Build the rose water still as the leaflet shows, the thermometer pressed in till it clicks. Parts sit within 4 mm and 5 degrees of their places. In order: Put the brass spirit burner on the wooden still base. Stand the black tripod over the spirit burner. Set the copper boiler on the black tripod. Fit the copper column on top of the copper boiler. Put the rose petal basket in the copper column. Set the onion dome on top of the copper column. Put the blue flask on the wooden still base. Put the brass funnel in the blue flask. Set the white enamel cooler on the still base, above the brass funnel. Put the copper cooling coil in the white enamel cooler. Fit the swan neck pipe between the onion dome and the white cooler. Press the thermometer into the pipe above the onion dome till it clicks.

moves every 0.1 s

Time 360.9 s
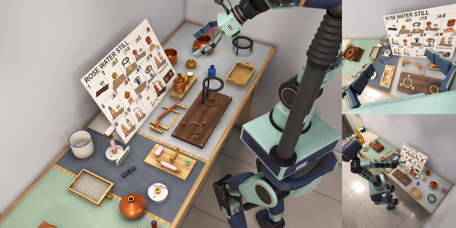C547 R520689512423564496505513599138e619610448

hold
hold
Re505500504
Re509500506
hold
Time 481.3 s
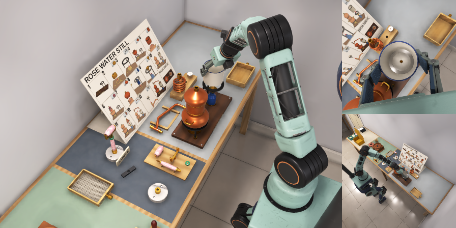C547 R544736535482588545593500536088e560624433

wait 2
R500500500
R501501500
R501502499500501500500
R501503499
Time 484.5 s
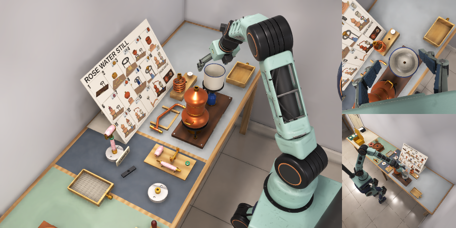C547 R542729535482587545593500535109e558622429

R456496523502499500500e479515511
R454508519502500501500e477519513
R456519515503500501500e476521512
R458528509e475523511
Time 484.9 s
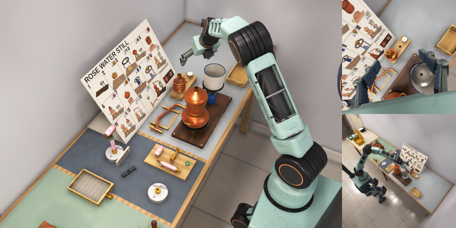C547 R522730545482586548593500536109e548631434

R465531505502500501500
R474531502
R484525501
R491518502
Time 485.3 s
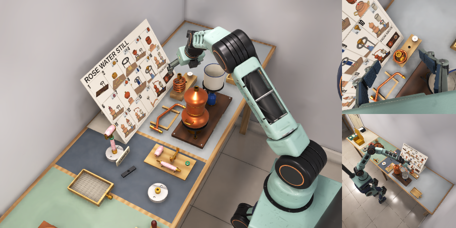C547 R511742546482585549593500536109e540639438

R497510502
R500504501
hold
hold
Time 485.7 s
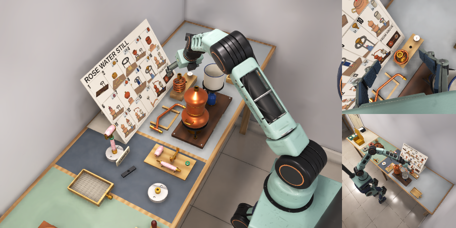C547 R509745547481585549593500536109e539641439

hold
R500503502500500500460
R499508504500500500460
R498516508500500500460
R497520510500500501460
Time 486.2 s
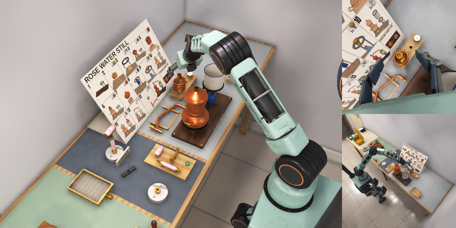C547 R509749549481585549593500536087e539643442

R497521510500500501460
R498517508501500500471
R498512505
R498509503
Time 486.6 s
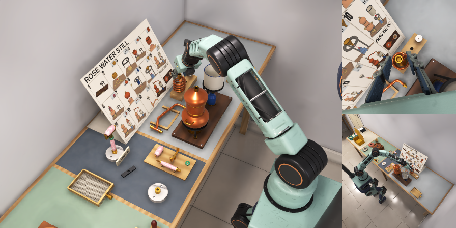C547 R508756552481585549593500536044e538649446

hold
R500501500
hold
hold
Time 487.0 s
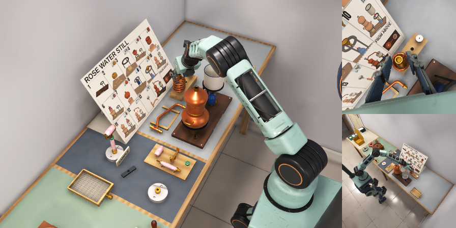C547 R508758553481585550593500536044e538650447

R500500500500500500466
hold
hold
hold
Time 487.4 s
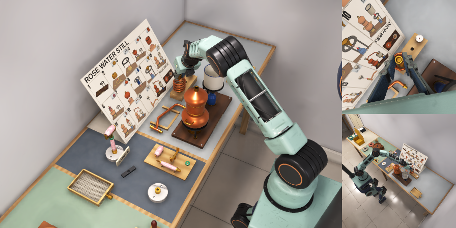C547 R508758553481585550593500536020e538650447

hold
hold
R500499500
R500495500
R500489500
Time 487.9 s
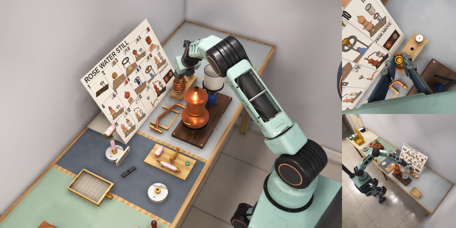C547 R508757552481585549593500536019e538649446

R500483500
R500480500
R503478500
R506475501
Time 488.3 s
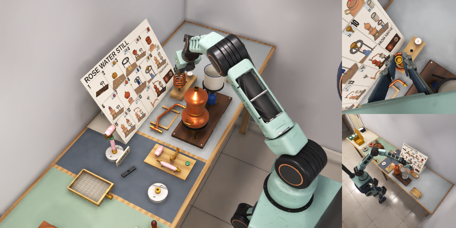C547 R508751553481585550593500536019e538646444

R512467501
R517461501
R520455501
R521452500
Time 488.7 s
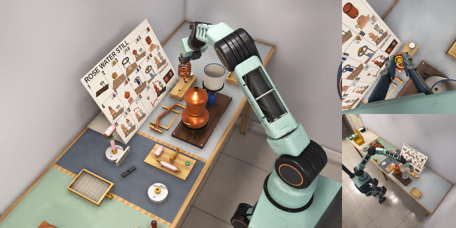C547 R514736553481585550593500536019e543638440

R521451499
R522450498
R522452496
R522454493
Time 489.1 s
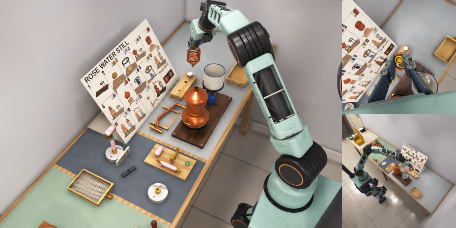C547 R524713552481585549593500536019e549629433

R526458487
R528467480e525477479
R530480474500499500500e527477475
R530494471
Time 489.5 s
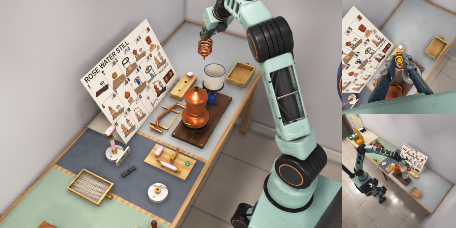C547 R534699545481584550593500536019e559619424

R525506474
R520512479
R511517488
R505521495
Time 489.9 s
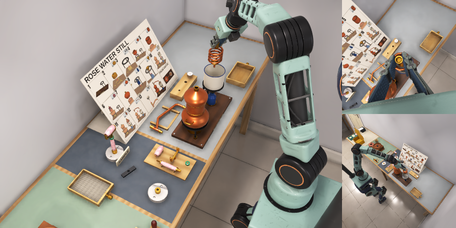C547 R544702535480584550593500537019e566615417

R501525499
R500528500
R500529500
R500528499
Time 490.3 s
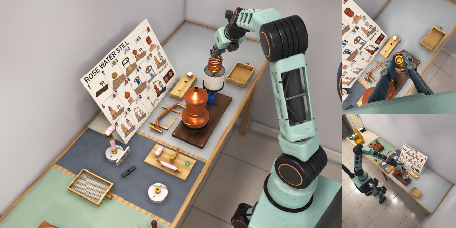C547 R545713534480585549593500537019e564617421

R501521500
R501514500
R500507500
hold
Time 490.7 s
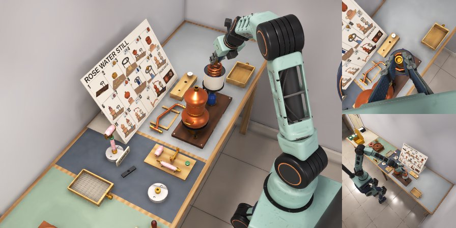C547 R545722534480585549593500537019e563618424

hold
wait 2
R500500499
R500501499500501500500
R500503499
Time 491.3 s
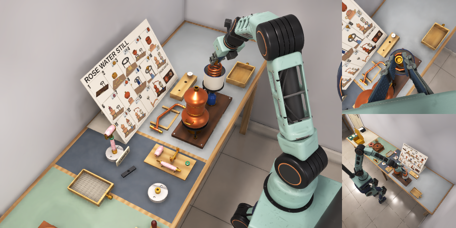C547 R545722534481585549593500536019e563618424

R500505499
R500506499
R500505499
R500505500
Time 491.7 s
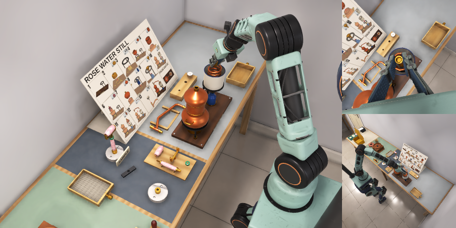C547 R545724534481585549593500536019e563619425

R500505500
R500506500
R500505500
R500505500
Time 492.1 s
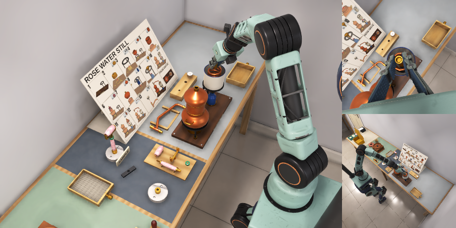C547 R545727534481585549593500536019e563619426

R500505499
R500505499
R500505500
R500505500
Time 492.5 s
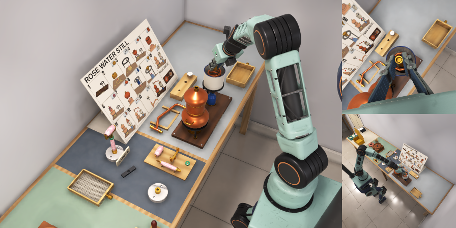C547 R545729534481585550593500536019e563620427

R500505500
R500505499
R500504499
R500502500
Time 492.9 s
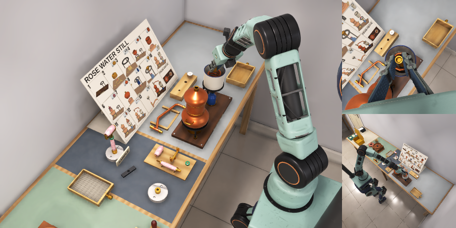C547 R545731534481585550593500536019e563621428

hold
hold
R500502500500501500520
hold
R500501500500500500500
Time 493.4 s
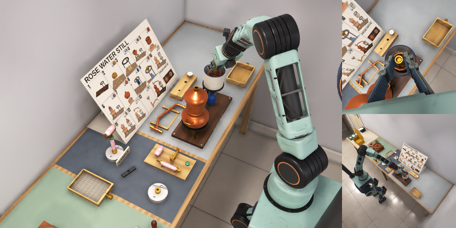C547 R544732534481585550593500536032e562621429

hold
hold
hold
R500497499
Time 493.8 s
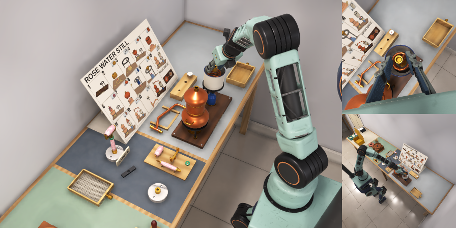C547 R545732534481585550593500536039e562621429

R501491497
R502486495
R502483494500499500500
R499483494500497499500
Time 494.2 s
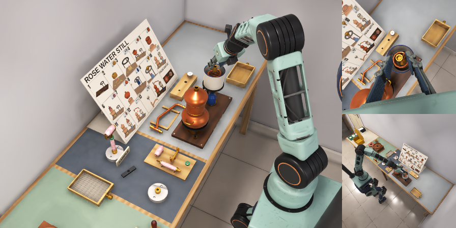C547 R545726532481585550593500537039e563618425

R493487494500493498500
R487490493499489497500
R483491492499486495500
R479491490499484494500
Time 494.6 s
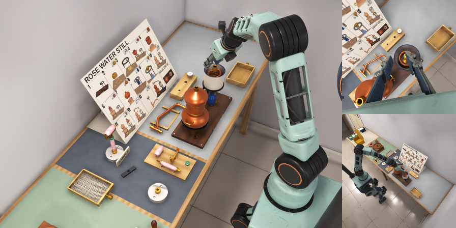C547 R539721528477586545585495553039e564617422

R477492490499482495500
R477494490499481495500
R477497490499482494500
R475499490499482494500
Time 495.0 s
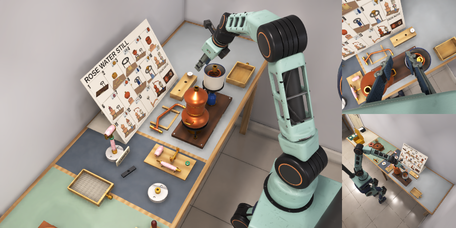C547 R529719524474589537567489573039e563617421

R474501491499482495500
R474503491499481495500
R474506491499481494500
R474509491499482494500
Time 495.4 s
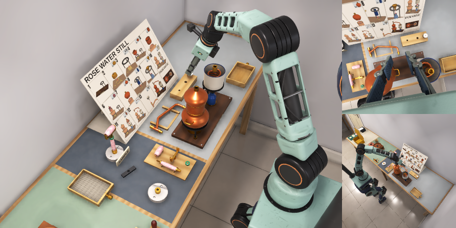C547 R518720520473592528543485589039e560619424

R472513491498482495500
R473516492499482495500
R473520493499481494500
R473525494499482494500
